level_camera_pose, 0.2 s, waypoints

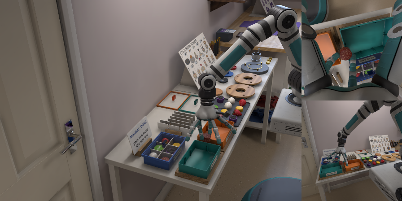R 206 881 1291, -1 97 -24, -100 1 4, 157, tips 0 -119 127, 112 -37 129, 68 94 130, -11 23 156, -43 -13 147. Base. Camera 988, -3 47 88, 100 6 0
R552720573499597476400501504157t500500500i500500500m500500500r500500500l500500500 B500500500

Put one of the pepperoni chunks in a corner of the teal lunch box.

R547720558496597476401500516157m501501499r499498500l502502500
